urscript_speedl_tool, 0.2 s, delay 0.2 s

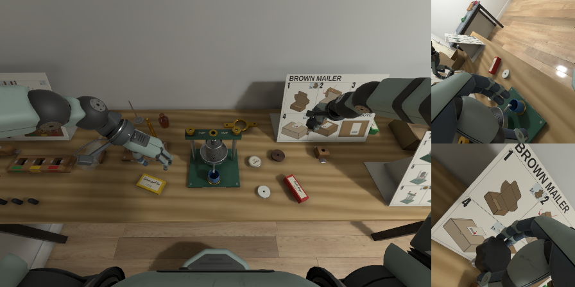R 368 502 457, 1 100 0, 24 0 97, 48, tips 13 9 105, 20 69 106, 5 69 106, -8 36 47. L -168 444 249, 0 100 0, -100 0 10, 46, tips 12 -10 104, 20 -68 105, 5 -69 105, -8 -34 55. Base. Head 0 54. Camera 695, 0 81 59, 100 0 0

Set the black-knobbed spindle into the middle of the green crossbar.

speedl(in_tool([0.219, -0.019, -0.103, 0.00, -0.01, -0.68]), a=5) # right
rq_move(150) # right
set_thumb([0.000, 0.000, 0.000]) # right
set_index([0.000, 0.000, 0.000]) # right
set_middle([0.000, 0.000, 0.000]) # right
set_ring([0.000, 0.000, 0.000]) # right
speedl(in_tool([0.000, 0.000, 0.000, 0.00, 0.00, 0.00]), a=5) # left
rq_move(109) # left
set_thumb([0.000, 0.000, 0.000]) # left
set_index([0.000, 0.000, 0.000]) # left
set_middle([0.000, 0.000, 0.000]) # left
set_ring([0.000, 0.000, 0.000]) # left
set_base([0.000, 0.000, 0.00])
set_head([0.00, 0.00])
